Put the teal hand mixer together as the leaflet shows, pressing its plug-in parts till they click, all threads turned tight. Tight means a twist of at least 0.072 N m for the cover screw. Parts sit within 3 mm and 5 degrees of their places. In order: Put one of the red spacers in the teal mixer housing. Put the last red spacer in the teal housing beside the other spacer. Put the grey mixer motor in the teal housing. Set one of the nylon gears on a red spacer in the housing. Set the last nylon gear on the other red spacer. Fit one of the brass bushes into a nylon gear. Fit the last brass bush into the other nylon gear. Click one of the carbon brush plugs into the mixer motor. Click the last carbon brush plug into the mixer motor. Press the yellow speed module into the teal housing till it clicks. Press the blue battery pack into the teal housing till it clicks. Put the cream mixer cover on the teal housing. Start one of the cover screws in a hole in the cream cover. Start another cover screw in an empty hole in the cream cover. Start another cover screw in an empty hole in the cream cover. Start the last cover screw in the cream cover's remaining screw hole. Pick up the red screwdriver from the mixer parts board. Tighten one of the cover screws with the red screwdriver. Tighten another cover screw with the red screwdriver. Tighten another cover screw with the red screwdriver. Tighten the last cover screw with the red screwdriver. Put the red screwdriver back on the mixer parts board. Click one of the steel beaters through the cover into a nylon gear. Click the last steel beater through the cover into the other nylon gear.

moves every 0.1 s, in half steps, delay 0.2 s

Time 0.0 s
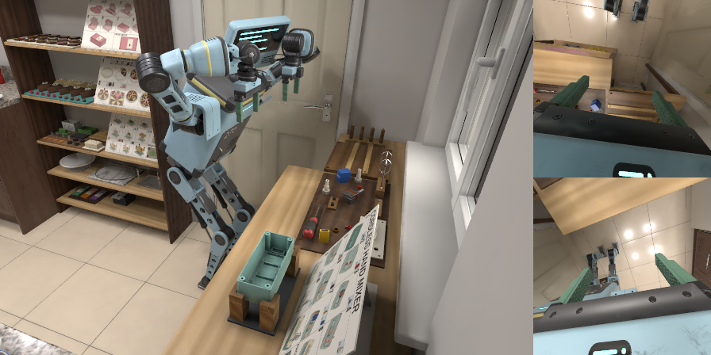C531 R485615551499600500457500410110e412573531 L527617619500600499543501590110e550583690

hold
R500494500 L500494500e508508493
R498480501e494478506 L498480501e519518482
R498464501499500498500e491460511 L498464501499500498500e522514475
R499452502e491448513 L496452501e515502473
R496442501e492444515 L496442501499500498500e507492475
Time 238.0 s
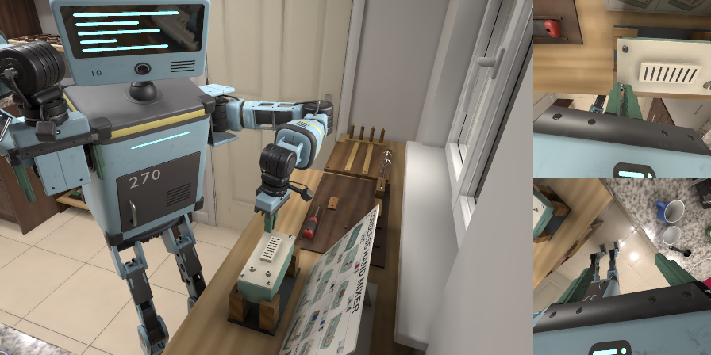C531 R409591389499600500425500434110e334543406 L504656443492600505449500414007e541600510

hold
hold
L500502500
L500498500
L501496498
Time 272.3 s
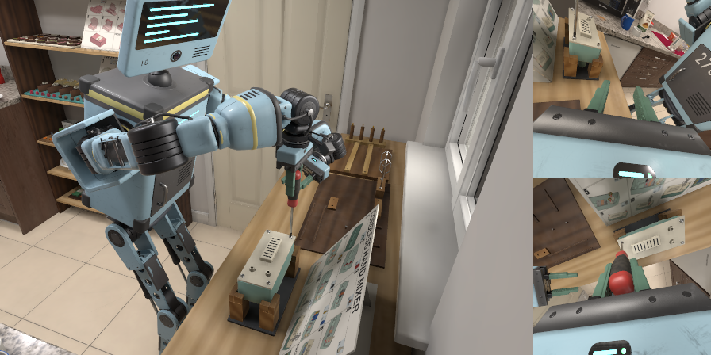C531 R518622438499600499445499416029e449577405 L519647486429535439430476567042e515633583

R504502501501616498500
R504502501501616498500e493482504
R504500499501606498500
R502492499
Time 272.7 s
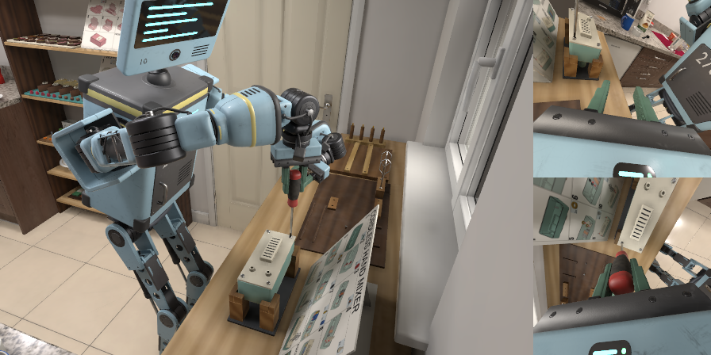C531 R518622438499600500401499487029e448574406 L519647486429535439430476567042e515632583

R502486499499496498500
R502486499499442498500
R498494501499404498500e500510494
R498500501500390500500
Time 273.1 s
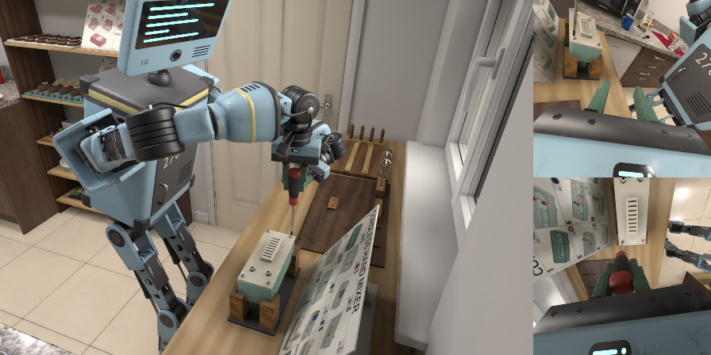C531 R518620438500600500401500512029e447571407 L520647486429535439430476567042e515633583

R500500500500388500500
R499504498498388501500e505514496
R499500498498388501500
R498498501498388501500
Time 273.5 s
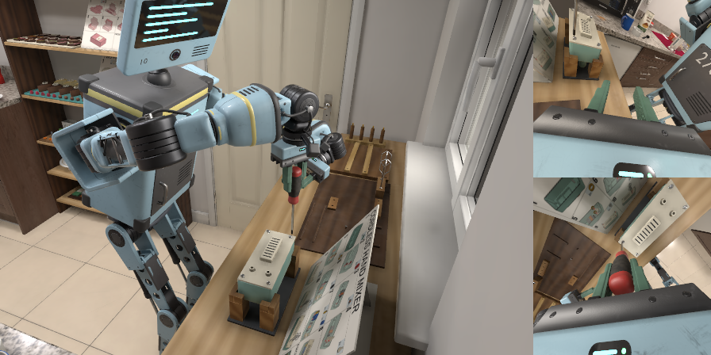C531 R518620438501600501424501435029e448575405 L520647486429535439430476567042e515632583

R500500500500388500500e503512497
R500500500500386500500
R500500500500386500500
R500500500499386498500e501508498
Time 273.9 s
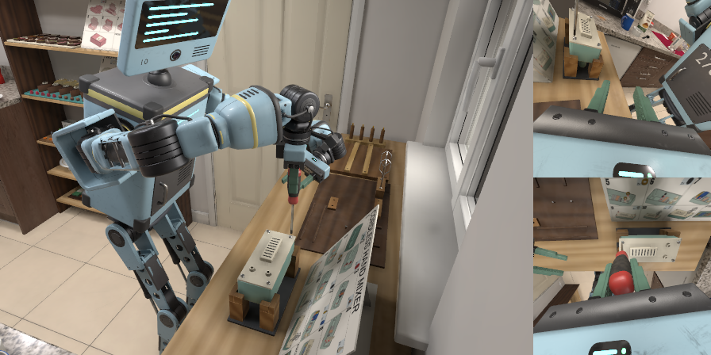C531 R518620438500600501498501400029e449577405 L520647486429535439430476567042e515633583

R499500498498388499500
R499500498498388499500
R500502500500386500500
R500500500500386500500e504506501
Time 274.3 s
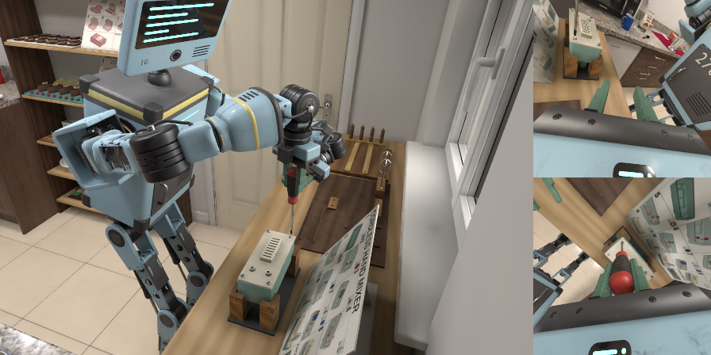C531 R518619438500600500567500426029e450580404 L520647486429535439430476567042e515633583

R502500499498386501500
R500500500498388499500
R500502500500388500500
R502498499500388500500e502506499
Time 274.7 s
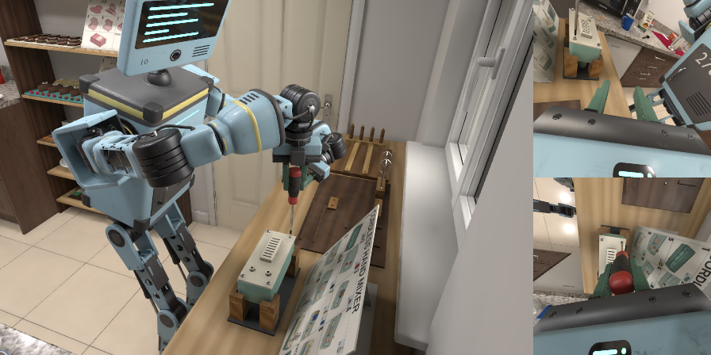C531 R518620437499600500599501513029e451582404 L520647486429535439430476567042e515632583

R502500499500386500500
R501500502499386498500
R501500502499394498500e499508498
R500508500500434500500
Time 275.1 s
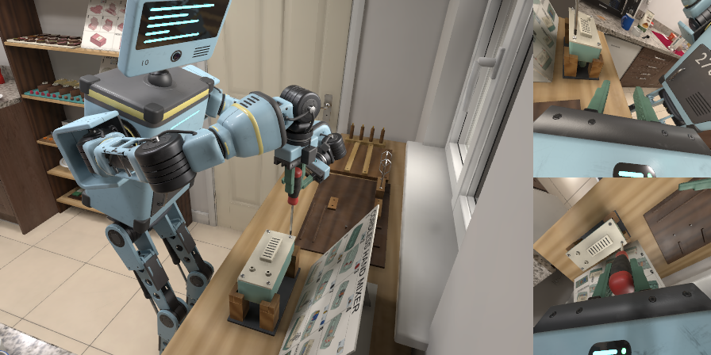C531 R518620437499600500564501577029e452585404 L520647486429535439430475567042e515633583

R500516500
R500514500500496500500
R500504500
hold
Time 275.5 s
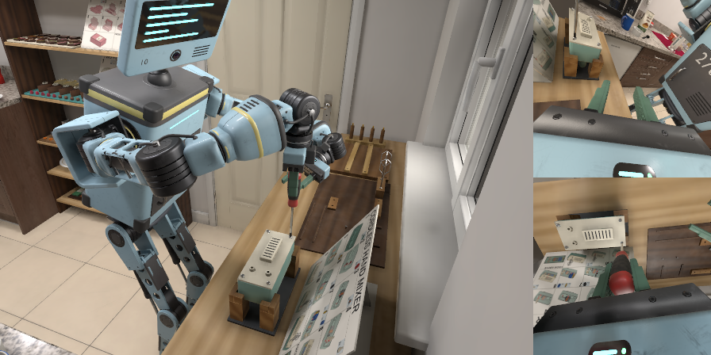C531 R518622438500600500518500598029e452587404 L520647486429535439430476567042e515633583

hold
R500504500500550500500
R500504500500598500500e496490499
R500504500501616502500
R500504500502618501500
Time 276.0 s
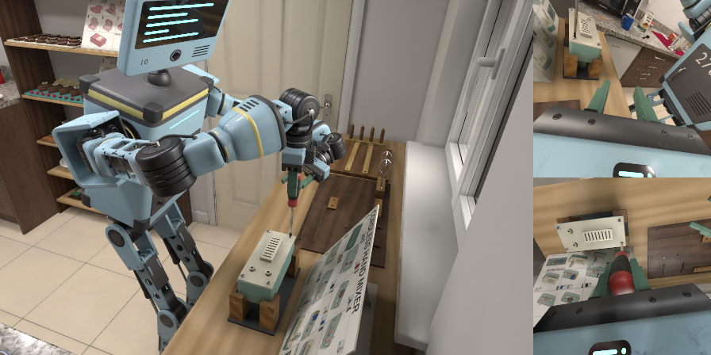C531 R518622438500600500532500595029e452587404 L520647486429535439430476567042e515633583

R498504501502616501500e496490499
R498504501502618501500
R499504502502618501500
R501504502502618501500e498490501
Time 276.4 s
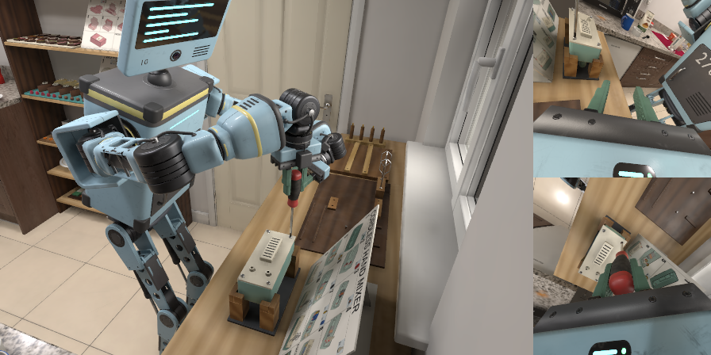C531 R518622437500600500593500537029e451584404 L520647486429535439430476567042e515633583

R501504502502616501500
R501504502502616501500
R501504502502616499500e494488500
R501502504502618499500
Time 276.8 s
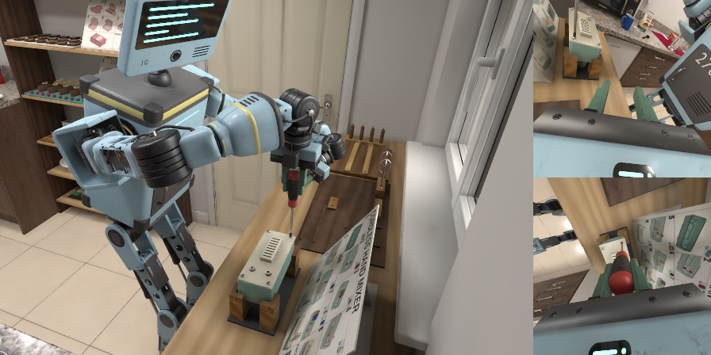C531 R518622437500600500588500452029e450582404 L519647486429535439430475567042e515633583

R501502504502618499500
R501502502504616499500e496490499
R502502501504614499500
R502502501504616499500e494484502
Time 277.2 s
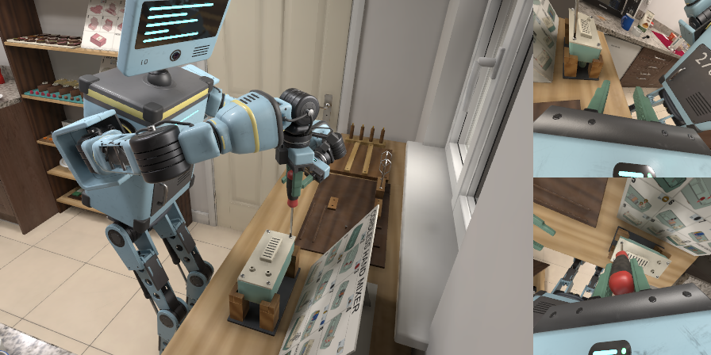C531 R518622438499600499519499402029e450580404 L519647486429535439430476567042e515633583

R503502503501616498500
R502502501501616498500
R502502501501616498500e494486502
R504502501501616498500
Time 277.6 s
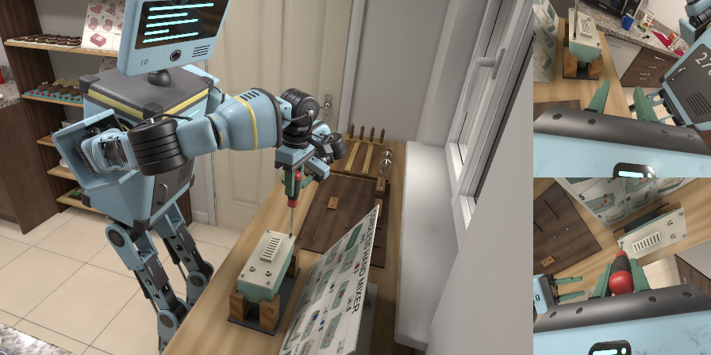C531 R518622438499600500437500422029e449576405 L519647486429535439430476567042e515633583

R504502501501616498500e493482504
R502500499501606498500
R502494499
R502486499499496498500
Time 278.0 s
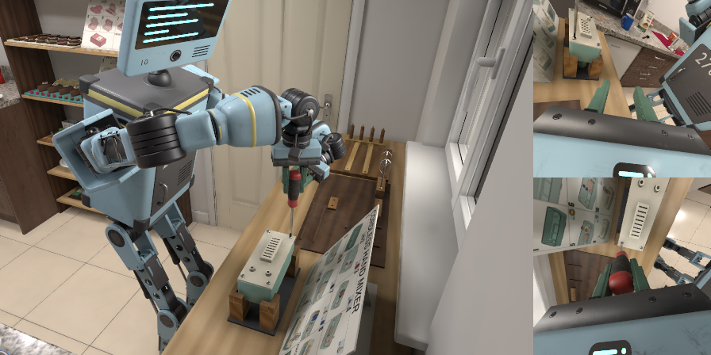C531 R518622438499600500401499488029e448573406 L519647486429535439430476567042e515633583

R502486499499442498500
R500494500499404498500e501508496
R498500501500390500500
R500498500500386500500
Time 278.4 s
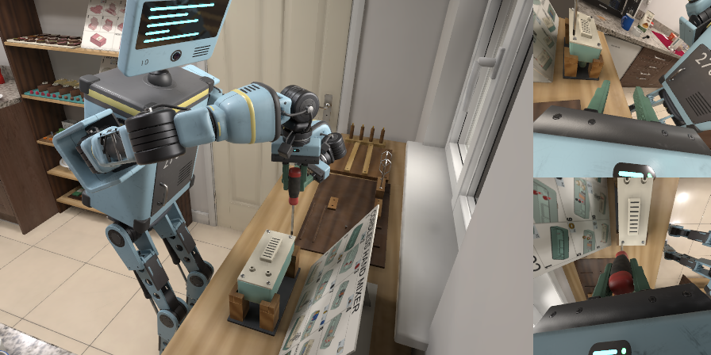C531 R518620438501600500400501504029e448573406 L520647486429535439430476567042e515633583

R500502500498388501500e505516496
R500500500498388501500
R500500500498388501500e504510499
R498502501500386500500
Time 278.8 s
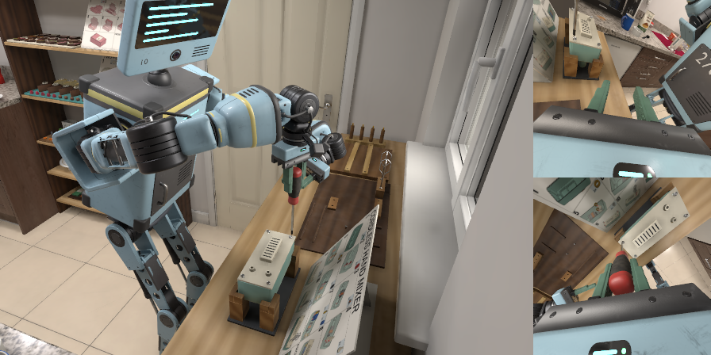C531 R518620438500600501424501435029e448576405 L520647486429535439430476567042e515633583

R498500501500386500500
R499500498499388498500e506510498
R499500498498386499500
R500500500498386501500
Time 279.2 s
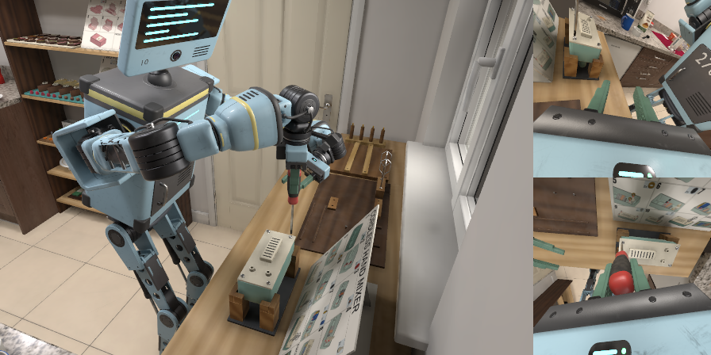C531 R518620438500600501498501400029e449579404 L520647486429535439430476567042e515633583

R500500500500388500500e504508501
R500500500500388500500
R500498500499386498500
R502502499498386499500e504512499
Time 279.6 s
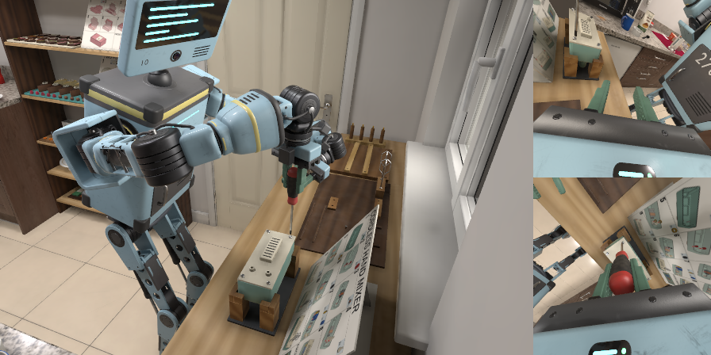C531 R518620438499600501581501442029e450581404 L520647486429535439430476567042e515633583

R502500499498388499500
R500500500498386501500e502506501
R500500500500386500500
R500498500500386500500
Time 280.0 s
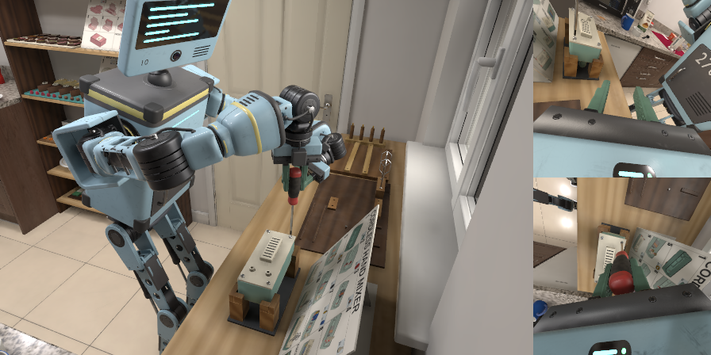C531 R518620437500600500597500523029e451584404 L520647486429535439430476567042e515633583

R500502500500386500500e501510498
R500502500500394500500
R500508500500434500500
R500514500
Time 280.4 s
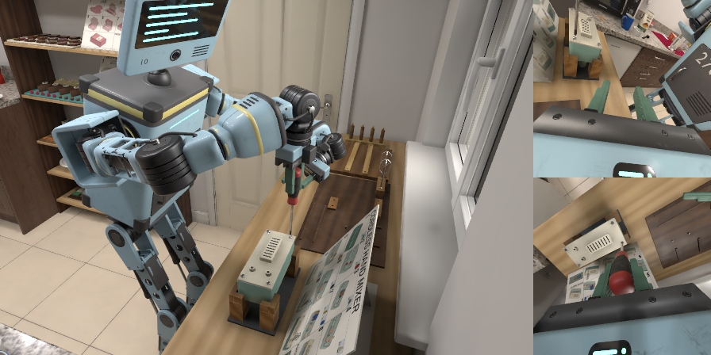C531 R518620438499600500555501583029e452586404 L520647486429535439430476567042e515633583

R500512500
R500506500500500500500
hold
hold
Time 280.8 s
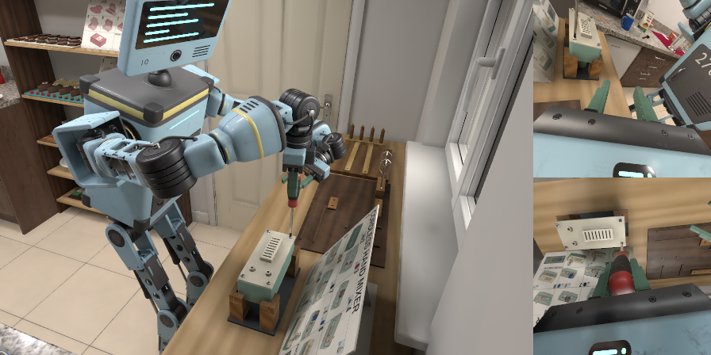C531 R518622438500600500519500598029e452588403 L520647486429535439430476567042e515633583

R500504500500548500500e498492501
R500504500500598500500
R500504500501616502500
R500504500501616502500e498492501
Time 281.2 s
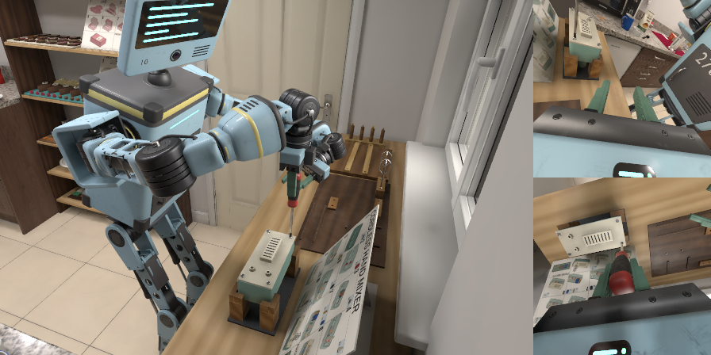C531 R518622438500600500531500595029e452587403 L520647486429535439430476567042e515633583

R498504501501616502500
R498504501502618501500e496490499
R499504502502618501500
R501504502502616501500
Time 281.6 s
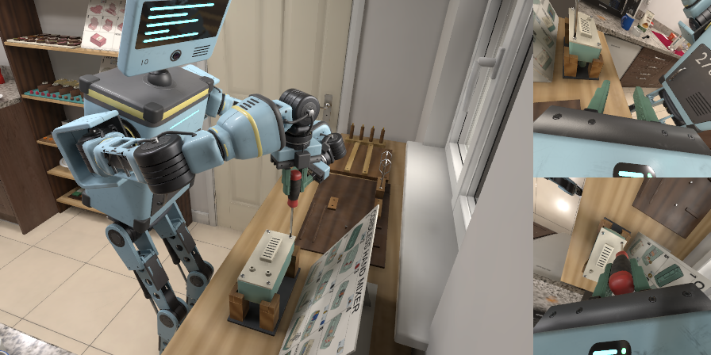C531 R518622437500600500596500527029e451585403 L520647486429535439430476567042e515633583

R501504502502616501500e498490501
R501504502502616501500
R501504502502616499500
R501502504502616499500e494488500
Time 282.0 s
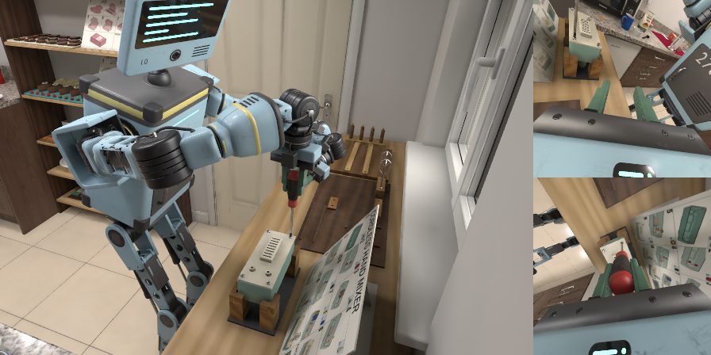C531 R518622437500600500582500443029e450583404 L519647486429535439430476567042e515633583

R502502501504616499500
R502502501504616499500e494488500
R502502501503616497500
R503502503501616498500e492486500
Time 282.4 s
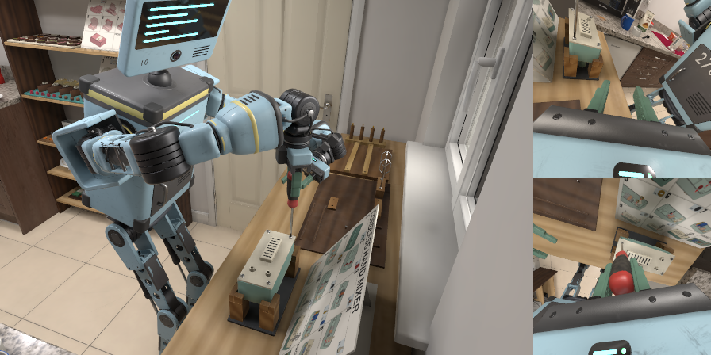C531 R518622437499600500508500400029e450580404 L519647486429535439430476567042e515633583

R502502501501616498500
R502502501501616498500e494484502
R504502499501616498500
R504502499501616498500
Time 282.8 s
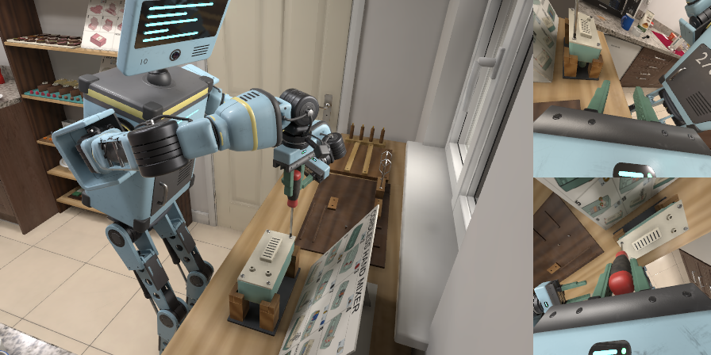C531 R518622438500600499429499430029e449577405 L519647486429535439430476567042e515632583

R502502499501614498500e494486502
R502500499501606498500
R502494499
R502486499499496498500
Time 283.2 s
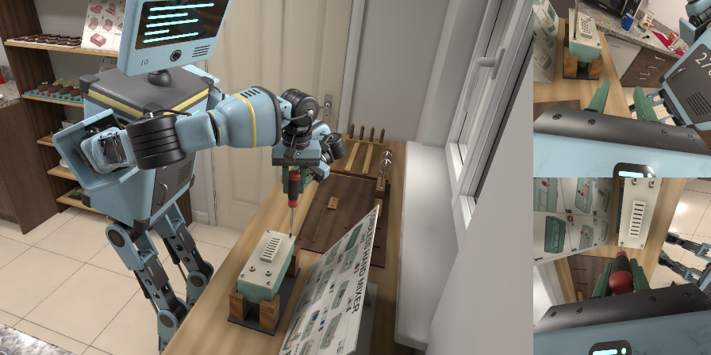C531 R518622438500600500400500499029e448574406 L519647486429535439430476567042e515633583

R502486499499440498500e500500500
R500494500499404498500e503508497
R500498500500390500500
R500502500498388501500e505516496
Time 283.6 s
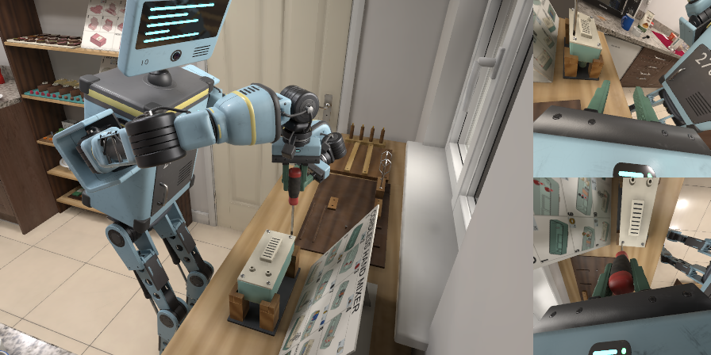C531 R518620438501600500400501494029e448573406 L520647486429535439430476567042e515633583

R500500500498386501500
R500500500498386501500e504510499
R498502501500388500500
R500498500499388498500
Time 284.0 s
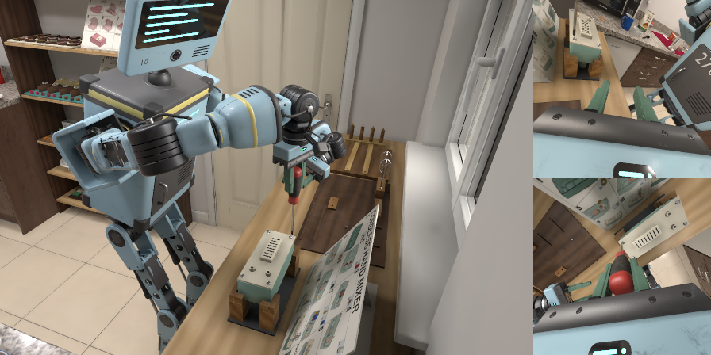C531 R518620438500600500439500421029e449577405 L520647486429535439430476567042e515632583

R500500500499388498500e504508499
R500502500498388501500
R500500500498386501500
R500502500498386501500e504512499
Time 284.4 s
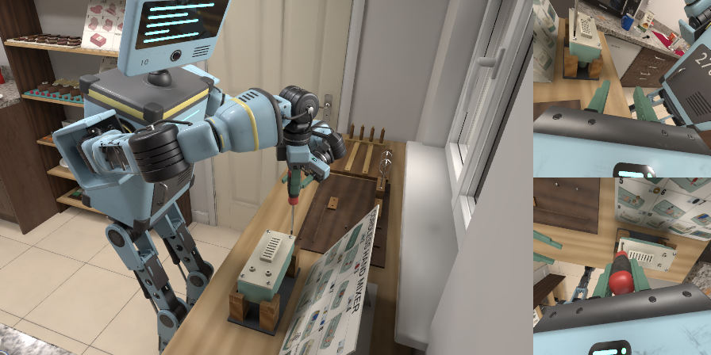C531 R518620438501600501519501402029e449579404 L520647486429535439430476567042e515633583

R500500500500388500500
R498498501500388500500
R500498500499386498500e502508499
R500500500498386499500
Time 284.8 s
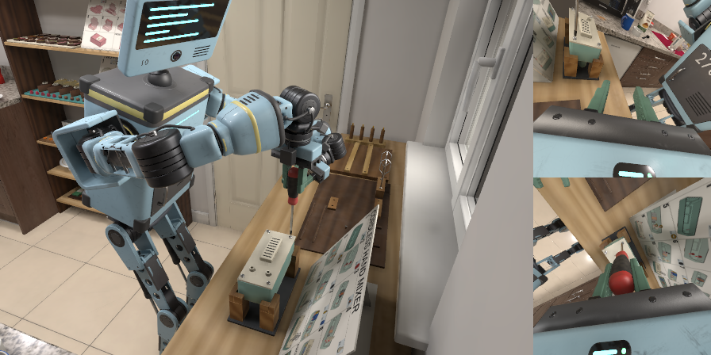C531 R518620438499600501587501450029e451582404 L520647486429535439430476567042e515633583

R500500500498386499500
R500502500500386500500e504506501
R500500500500388500500
R500500500500388500500
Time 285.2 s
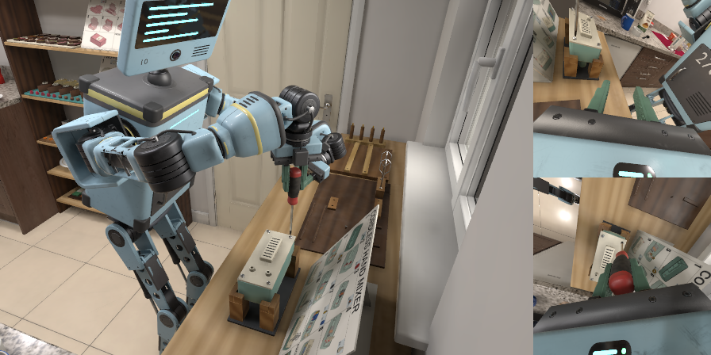C531 R518620438500600500594500534029e451585404 L520647486429535439430476567042e515633583

R500500500498386501500e502508499
R500500500499394498500
R500508500499434498500
R500516500
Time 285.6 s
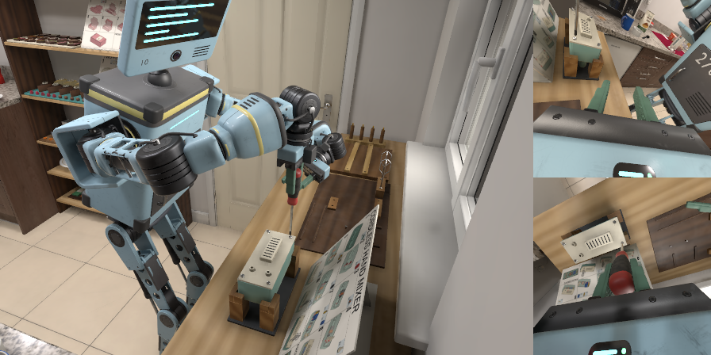C531 R518620438499600499537501593029e452586404 L520647486429535439430476567042e515633583

R500512500
R500504500501500502500
hold
hold
